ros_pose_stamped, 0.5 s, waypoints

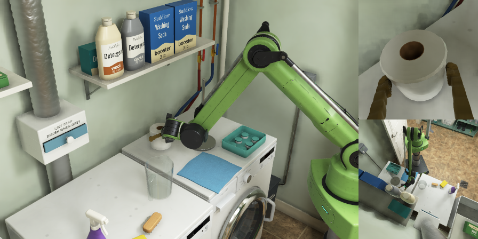R 747 -503 65, 16 -75 -64, -98 -20 0, 96. Camera 787 1057 1076, -7 -86 -50, -100 8 0
pose: {position: {x: 0.7465, y: -0.5026, z: 0.0653}, orientation: {x: 0.702, y: -0.571, z: 0.331, w: 0.268}}
gripper: {position: 0.0960}

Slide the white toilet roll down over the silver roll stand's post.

pose: {position: {x: 0.7467, y: -0.5024, z: 0.0654}, orientation: {x: 0.702, y: -0.571, z: 0.332, w: 0.268}}
gripper: {position: 0.0600}
